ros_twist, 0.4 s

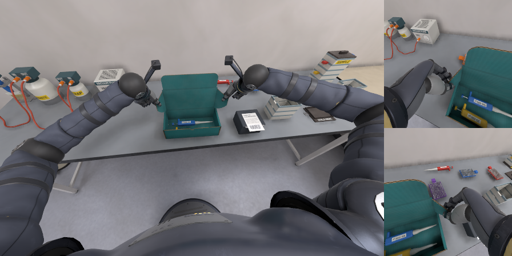R 566 -252 172, 19 41 -89, 73 -66 -15, 0, tips 14 40 124, 24 55 127, 6 54 125, -10 40 59, -21 40 53. L 584 65 172, 14 -43 -89, -81 -57 15, 0, tips 16 -40 125, 24 -57 126, 7 -53 125, -10 -41 58, -21 -40 54. Base. Camera 121 -13 585, 58 -10 -81, -18 -98 0

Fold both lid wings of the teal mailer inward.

right_twist: {linear: {x: -0.012, y: 0.038, z: 0.000}, angular: {x: -0.01, y: 0.00, z: -0.25}}
right_gripper: {position: 0.000}
right_thumb: {thumb_x: 0.003, thumb_y: -0.003, thumb_z: 0.001}
right_index: {index_x: 0.000, index_y: -0.002, index_z: -0.003}
right_middle: {middle_x: 0.001, middle_y: 0.003, middle_z: 0.001}
right_ring: {ring_x: 0.000, ring_y: 0.001, ring_z: -0.002}
right_little: {little_x: -0.001, little_y: 0.003, little_z: -0.006}
left_twist: {linear: {x: -0.020, y: -0.036, z: 0.001}, angular: {x: 0.01, y: -0.01, z: 0.26}}
left_gripper: {position: 0.000}
left_thumb: {thumb_x: -0.003, thumb_y: -0.002, thumb_z: -0.002}
left_index: {index_x: 0.000, index_y: 0.000, index_z: 0.000}
left_middle: {middle_x: 0.000, middle_y: -0.006, middle_z: 0.001}
left_ring: {ring_x: 0.000, ring_y: 0.000, ring_z: -0.003}
left_little: {little_x: -0.001, little_y: -0.003, little_z: -0.003}
cmd_vel: {linear: {x: 0.000, y: 0.000}, angular: {z: 0.000}}
